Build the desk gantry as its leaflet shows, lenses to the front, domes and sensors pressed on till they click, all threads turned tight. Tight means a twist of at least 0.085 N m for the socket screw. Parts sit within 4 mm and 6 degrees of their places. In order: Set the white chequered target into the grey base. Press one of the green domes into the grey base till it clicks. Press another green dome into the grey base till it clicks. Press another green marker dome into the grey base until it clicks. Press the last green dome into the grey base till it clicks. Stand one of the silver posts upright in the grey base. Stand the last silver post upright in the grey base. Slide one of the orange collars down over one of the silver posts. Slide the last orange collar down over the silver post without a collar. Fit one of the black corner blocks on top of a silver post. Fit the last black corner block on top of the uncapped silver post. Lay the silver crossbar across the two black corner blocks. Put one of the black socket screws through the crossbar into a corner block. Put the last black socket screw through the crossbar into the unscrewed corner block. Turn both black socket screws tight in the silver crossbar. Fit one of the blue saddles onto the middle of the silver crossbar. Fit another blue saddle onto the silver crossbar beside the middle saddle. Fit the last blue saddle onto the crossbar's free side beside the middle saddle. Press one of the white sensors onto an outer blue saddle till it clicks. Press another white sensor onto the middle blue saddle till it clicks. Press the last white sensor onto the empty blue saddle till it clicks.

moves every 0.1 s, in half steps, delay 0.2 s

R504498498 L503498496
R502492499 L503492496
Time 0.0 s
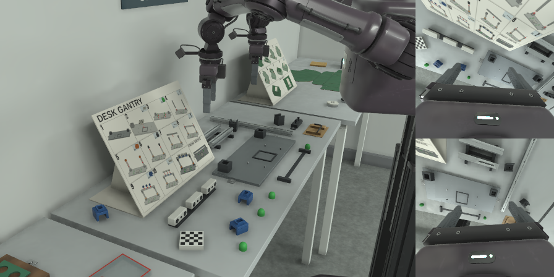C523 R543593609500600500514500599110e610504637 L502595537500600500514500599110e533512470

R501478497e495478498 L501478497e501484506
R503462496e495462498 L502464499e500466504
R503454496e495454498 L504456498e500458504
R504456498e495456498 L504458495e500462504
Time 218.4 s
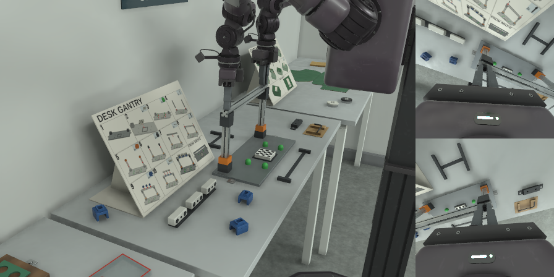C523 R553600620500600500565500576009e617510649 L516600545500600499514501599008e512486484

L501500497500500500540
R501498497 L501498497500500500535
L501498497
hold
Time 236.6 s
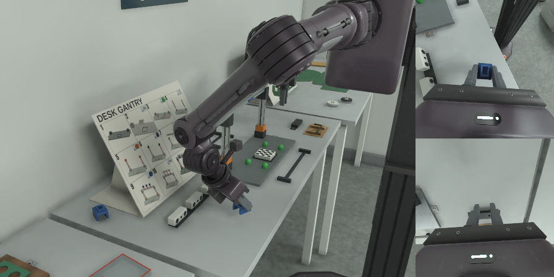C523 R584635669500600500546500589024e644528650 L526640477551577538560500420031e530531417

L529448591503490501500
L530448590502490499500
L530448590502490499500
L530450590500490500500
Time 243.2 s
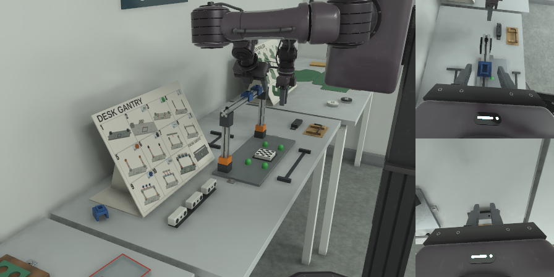C523 R584635670500600500546500589024e645527650 L545598601530576557588500453060e502531490

L443472433487530514500
L431482427484538517500
L425490424483544520500
L422496423481548521500e508442507
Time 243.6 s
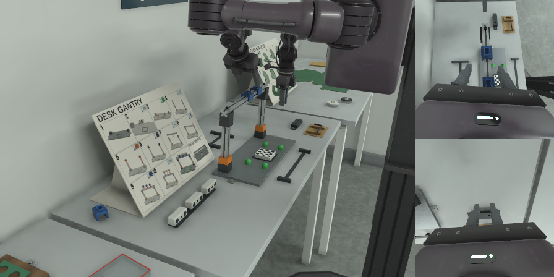C523 R584635670500600500546500589024e645528650 L533590588533583545578503438060e501519481

L421500421482546523500e512440510
L422504418485544523500e512448505
L425508415489542523500e510460493
L428512413493538522500e508470480
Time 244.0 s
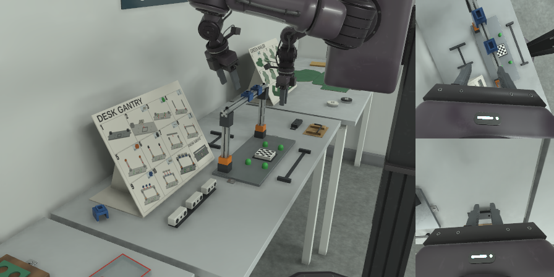C523 R584635670500600500546500589024e645527650 L518590573532591525555504417060e503509481

L432516411495534521500e507478470
L435518412499530521500e506486459
L437520413501530520500e505492448
L439522412503530519500e507496447
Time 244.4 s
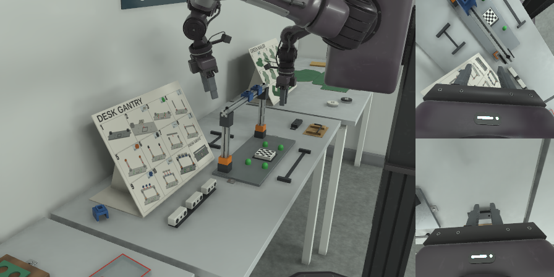C523 R584635670500600500546500589024e645528650 L500593552520597511525506403060e505501472

L440522414503528519500e506510441
L441522416503528519500e505524435
L440522414503528519500e507534431
L439522412503528519500e513532433
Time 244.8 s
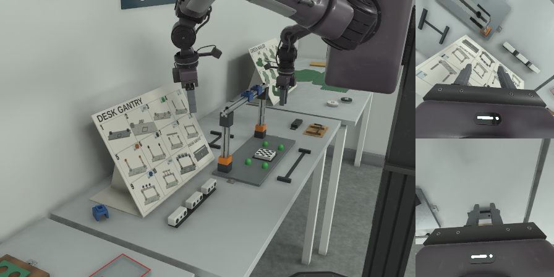C523 R584635670500600500546500589024e645527650 L486598534508599511502510401060e507504458

L440522414504528521500e517536433
L441520416506528520500
L441520416505528518500
L440520414503528519500e525534447
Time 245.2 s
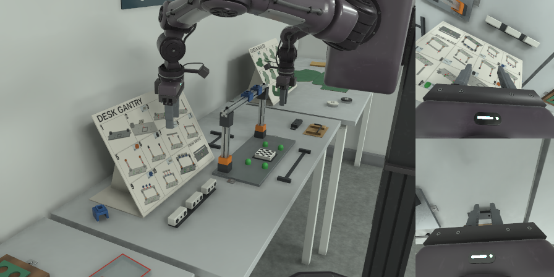C523 R584635670500600500546500589024e645528650 L473603515496599513479512403060e511511442

L440520414503528519500
L441522416503528519500e528532454
L440522418504530521500
L440522418504530521500
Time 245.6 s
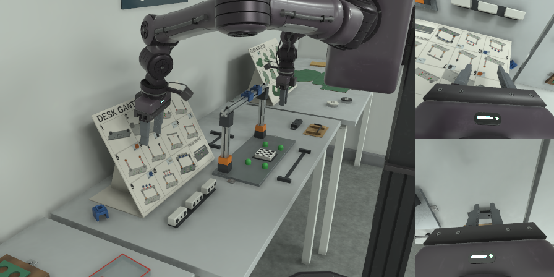C523 R584635670500600500546500589024e645527650 L461607498488598517460511409060e516516432

L440524423506530520500
L440534432508534520500
L441546451511536521500
L444558475513538520500
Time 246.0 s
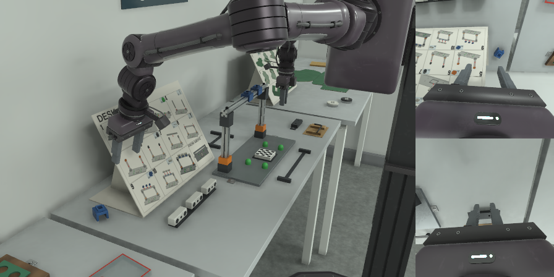C523 R584635669500600500546500589024e645528650 L447613481478594524439506421060e522522425

L453566500514540520500
L462574522515536517500
L473570532515530512500
L487560531511524508500
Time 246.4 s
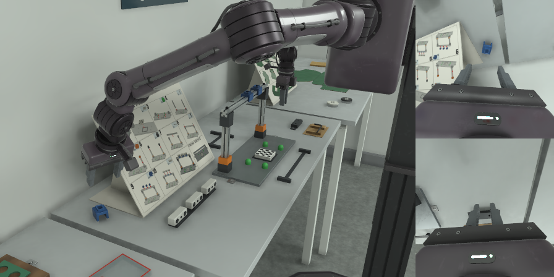C523 R584635669500600500546500589024e644528650 L435625474474588540419502442060e518526428

L494544523507516505500
L498526514
L501512506503502501500
L504504503
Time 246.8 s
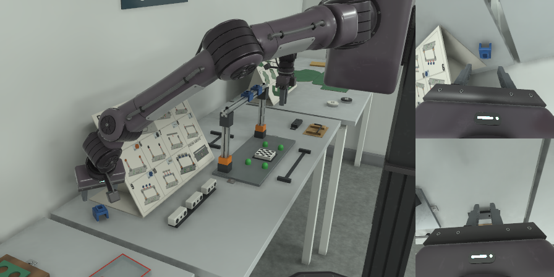C523 R584635669500600500546500589024e645528650 L430640480477582552409500459060e512537439

hold
hold
hold
hold
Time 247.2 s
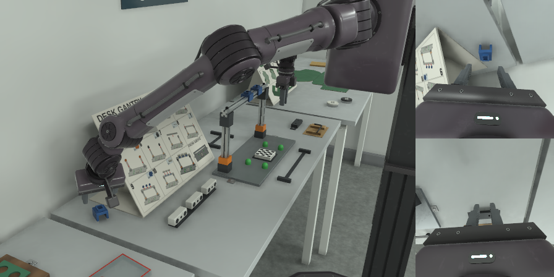C523 R584635669500600500546500589024e645528650 L430641480477582553409501459060e511538440

hold
L501496502
hold
L503498501
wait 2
L498498487501486502496
L494496471502468504500
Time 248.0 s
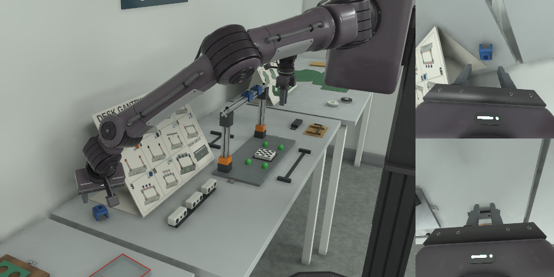C523 R584635669500600500546500589024e645528650 L430641480477582553409501459060e511538440

L491492455505452506500
L485492445508440507500
L485500440505436506500
L489504447505442506500
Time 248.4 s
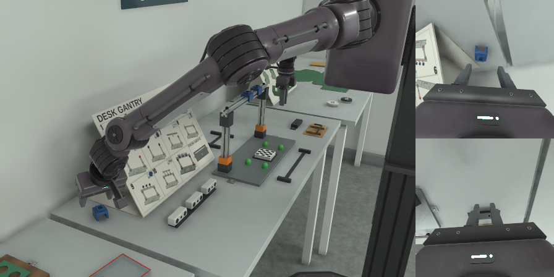C523 R584635669500600500546500589024e645528650 L428640475464580548420499440060e515537433

L493510465505460504500
L497514481502480504500
L499510494
L501504497500498500500
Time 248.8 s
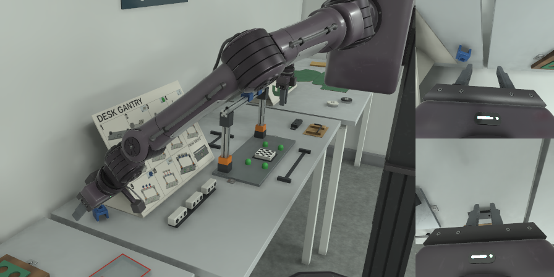C523 R584635669500600500546500589024e644528650 L425642464443576531452500412056e520538428

hold
hold
L506494515500514500500
L509492531500526500500
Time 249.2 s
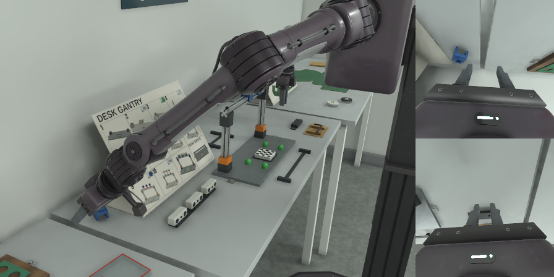C523 R584635669500600500546500589024e645528650 L425643463442576530454500411056e520539428

L513488547500540500500
L514486558498550501500
L514490558498552501500
L516500553499546498500
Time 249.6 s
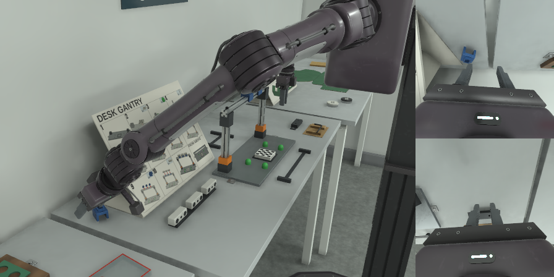C523 R584635669500600500546500589024e645528650 L426642469449576540438500421056e519539429

L510508533500528500500
L506512515500514500500
L505508502
hold
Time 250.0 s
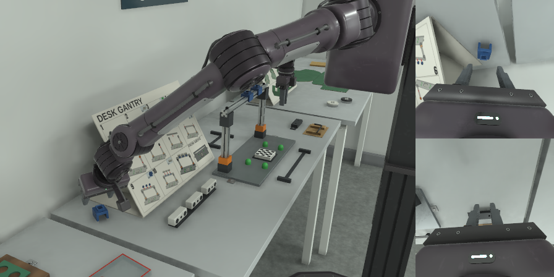C523 R584635669500600500546500589024e645528650 L429642481465577554416499446056e515540436

hold
hold
L502508499
L502518499
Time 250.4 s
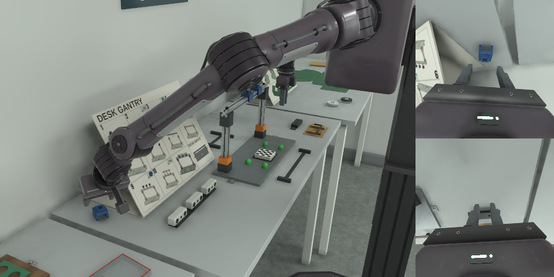C523 R584635669500600500546500589024e645528650 L429643481466577554415500447056e514541436

L503526501502498499500
L503532501
L504530500
L504520498
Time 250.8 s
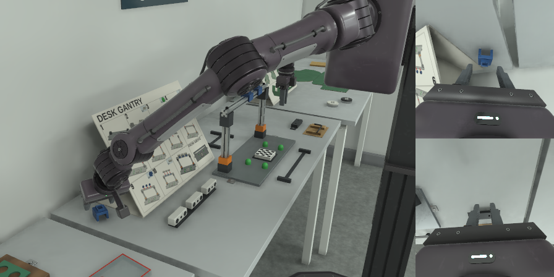C523 R584635669500600500546500589024e645528650 L429648481466577555416501446056e514545439

L502508499
L502500499
hold
hold
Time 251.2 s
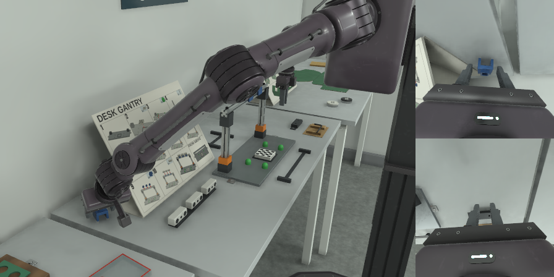C523 R584635669500600500546500589024e645528650 L429652481466576555416501446056e514547440

L502498499501500502460
L502498499501500502460
L502498499500500500460
hold
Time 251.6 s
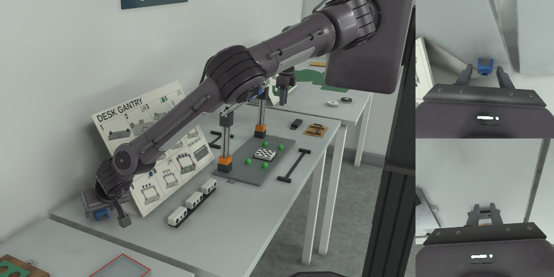C523 R584635669500600500546500589024e645528650 L429652481465576555416500446056e514547440

L503498501500500500460
L503498501500500500464
hold
hold
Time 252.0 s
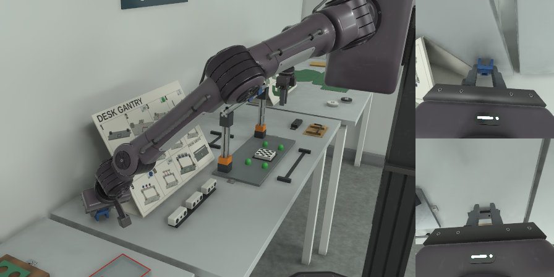C523 R584635669500600500546500589024e645528650 L429652481465576555416500446031e514547440

L502496499
L502488499
L504476498
L509456495500504500500
L514438493500508500500
L520420492500510500500
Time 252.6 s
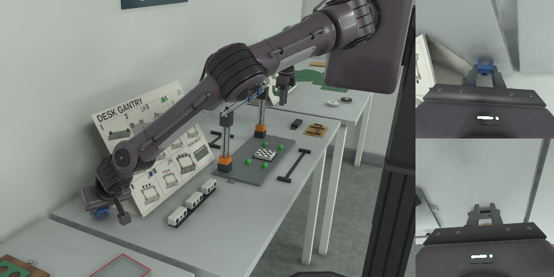C523 R584635669500600500546500589024e645528650 L429649481465576555416500446031e514545439

L528410488500514500500
L534404487500518500500
L537402490502520499500
L544404498501522497500
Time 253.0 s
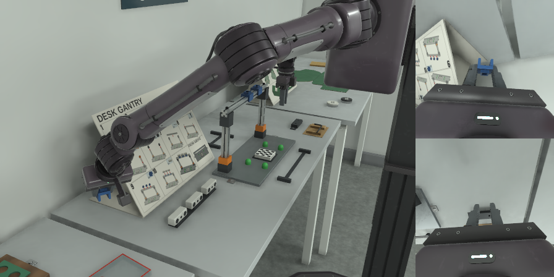C523 R584635669500600500546500589024e645528650 L434630479470576557411499454031e521531426

L550410506499522498500
L558422522500522500500
L565434539500524500500
L570450554500524500500
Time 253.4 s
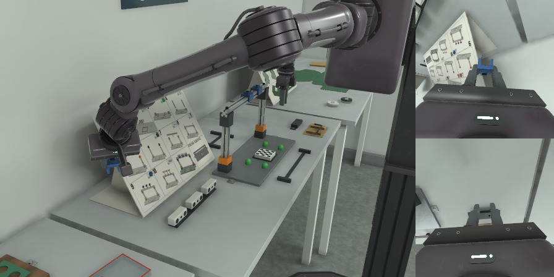C523 R584635669500600500546500589024e645528650 L442613478478576561406500467031e527527419

L572464566500522500500
L574476574499520498500
L573482577501520497500
L574484579502520499500
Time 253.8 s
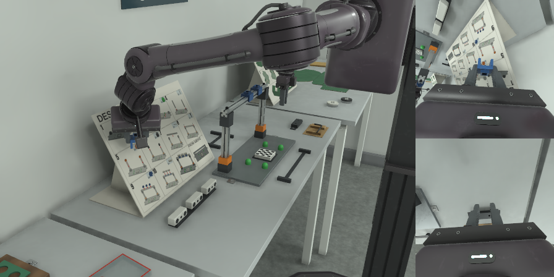C523 R584635669500600500546500589024e644528650 L459601492490576564401499485031e533526415

L573486577500520500500
L575486576500520500500e484490513
L572486575502520499500e477484516
L571484576503520501500
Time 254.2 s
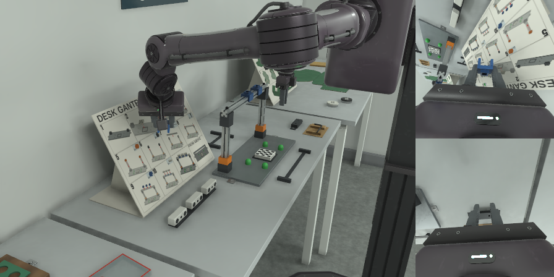C523 R584635669500600500546500589024e644528650 L473598507499576564400500498031e532526416

L572486575500518500500
L575486576500518500500
L572484575500520500500
L572484575500520500500
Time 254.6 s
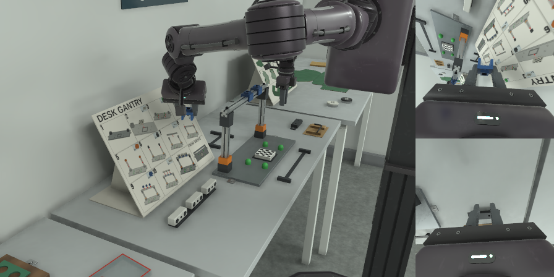C523 R584635669500600500546500589024e644528650 L489595524508576564401500513031e527523420

L572486575500520500500
L574486574502520499500e455480557
L573486573502518499500e457478565
L568488571503518501500
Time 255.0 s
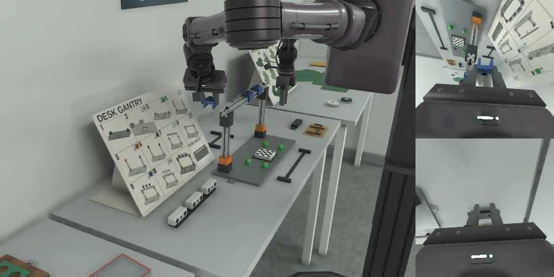C523 R584635670500600500546500589024e644527650 L507592544519577561405500530031e515519433

L562492565500516500500
L551500552500514500500
L540504538502510499500
L523506519502506499500
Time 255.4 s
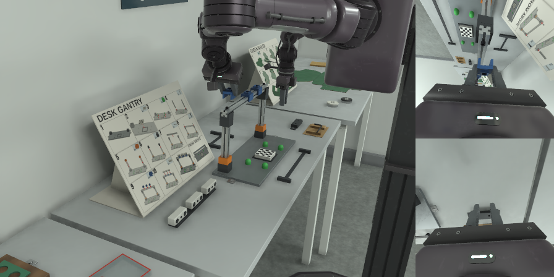C523 R584635670500600500546500589024e644527650 L521590560527577558409500542031e507516447

L510508506
L504506500
hold
hold
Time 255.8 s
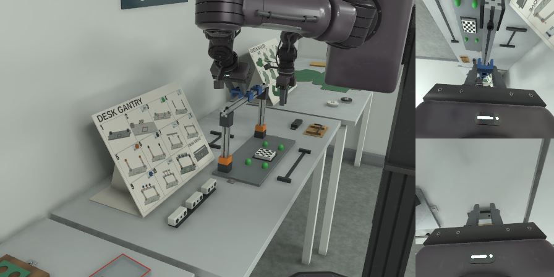C523 R584635670500600500546500589024e644527650 L526592564530576558411500546031e506517451

hold
hold
L500498496
L499498494
hold
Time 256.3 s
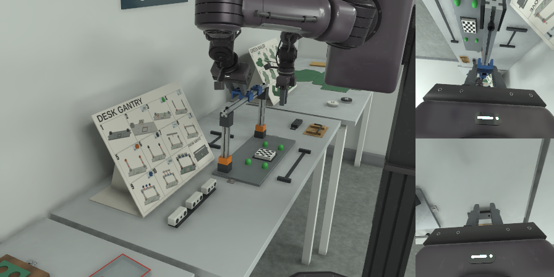C523 R584635670500600500546500589024e644527650 L526592564530576558411500546031e506517451

hold
L501500497
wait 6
L500506496
L500516496499500503500
L500520496
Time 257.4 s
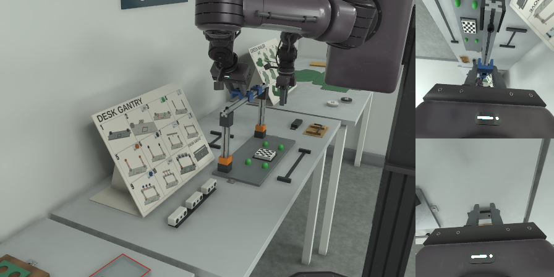C523 R584635670500600500546500589024e644527650 L526592564530576558411500546031e506518451

L499518498
L499514498
L501512497
L501512497
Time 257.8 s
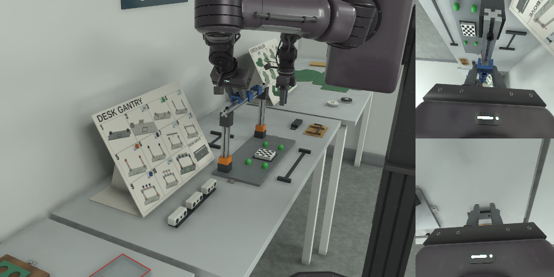C523 R584635670500600500546500589024e644527650 L525597564529577557411499546031e505519452

L501512497
L501510497
L501508497
hold
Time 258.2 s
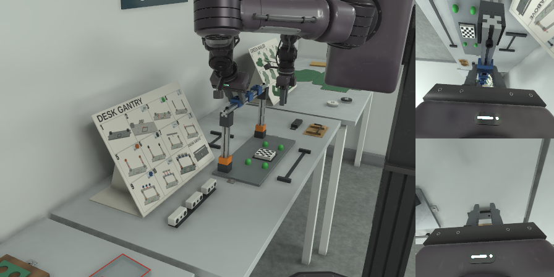C523 R584635670500600500546500589024e644527650 L525599564529577557411499546031e505520452

hold
L500502496498500501515
hold
hold
hold
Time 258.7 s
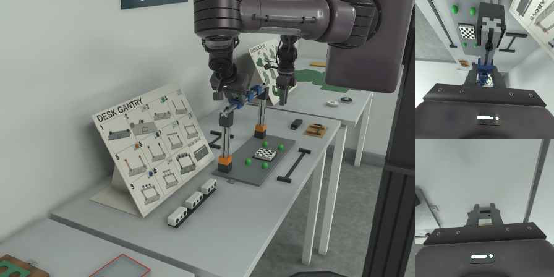C523 R584635670500600500546500589024e644527650 L525600564529577557411499546031e505521453

hold
hold
L502496495
L500490491e503492501
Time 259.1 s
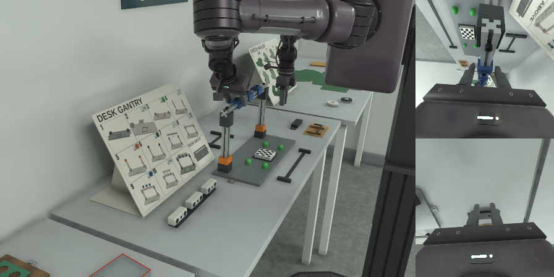C523 R584635670500600500546500589024e644527650 L525601564529577557411499546046e505521453

L495482487e504486491
L490470476
L485460467
L480454456
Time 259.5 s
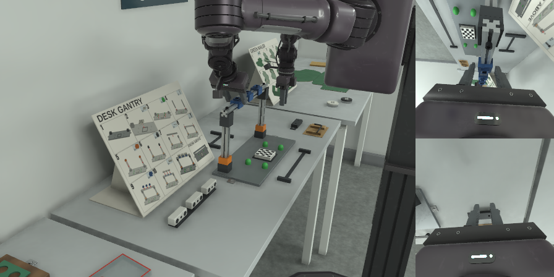C523 R584635670500600500546500589024e645528650 L524597561529577557411499546046e506518449

L474458446498500501500
L473476438495502503500
L473500433491502505500
L471530430487500505500
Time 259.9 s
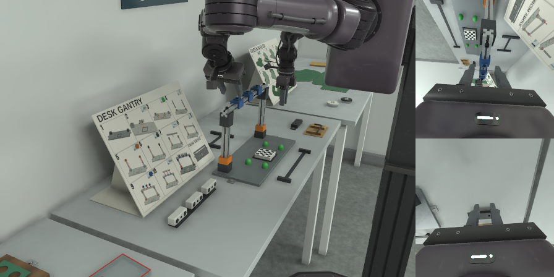C523 R584635670500600500546500589024e645528650 L519589552528578556411499546046e510516441

L468554429484500508500e511502481
L473570433484500508500e504502495
L475580439484500508500e498510501
L478586444482500509500
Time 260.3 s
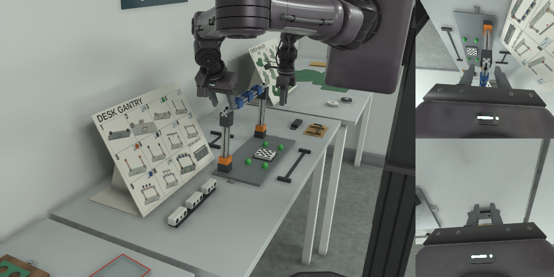C523 R584635670500600500546500589024e644528650 L512597537524584548411499546046e515517434

L480590447482500509500
L481592454482500509500e485532514
L482592455485500510500e487532518
L485588458485500510500
